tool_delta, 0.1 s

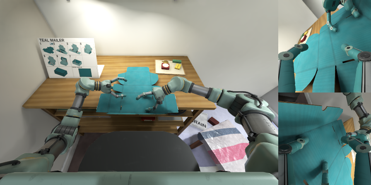R 27 529 369, -81 58 -9, -43 -48 76, 98, tips 0 -56 146, 50 29 147, -48 31 146. L -110 511 469, 89 38 24, 18 20 -96, 101, tips 0 58 147, 50 -29 147, -52 -29 147. Base. Head 0 50. Camera 569, 0 77 64, 100 0 0

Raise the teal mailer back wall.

R489498507504504508505t500495500i500500500m496497500 L516513529499498511489t500500500i500500500m501501500 B500500500
